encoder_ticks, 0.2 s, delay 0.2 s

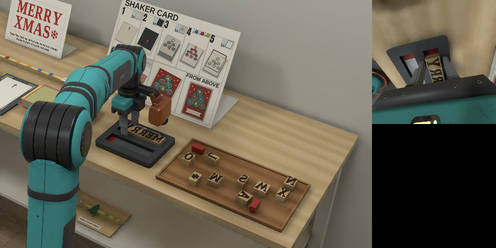R joints -26 16 94 0 70 110, 729 324 830, 0 0 -100, 100 10 0, 44. Camera -375 -634 1923, 66 46 -59, 59 -81 4
1753,2230,3114,2046,2846,3303,44

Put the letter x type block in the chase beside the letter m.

1754,2224,3101,2044,2865,3302,44
